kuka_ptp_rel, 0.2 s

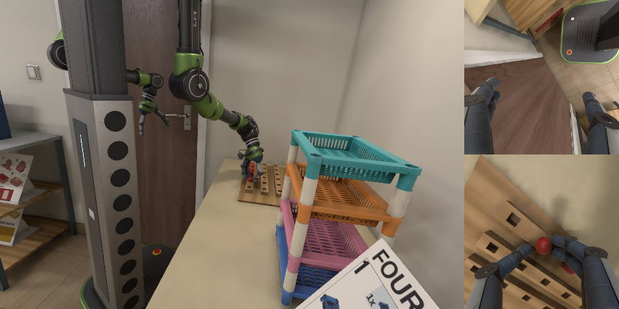R joints 4 -6 75 -41 -79 -71, 368 -313 45, 0 0 -100, 20 98 0, 30, tips 0 -24 145, 12 24 146, -12 24 146. L joints -6 -39 125 0 -109 0, 208 208 191, 29 -3 -96, -95 9 -29, 126, tips 0 75 145, 12 -74 147, -12 -74 147. Torso joints 841. Base. Camera -393 -796 437, 75 59 -31, 64 -76 8

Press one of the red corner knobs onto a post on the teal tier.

R: GRIP(34.5)
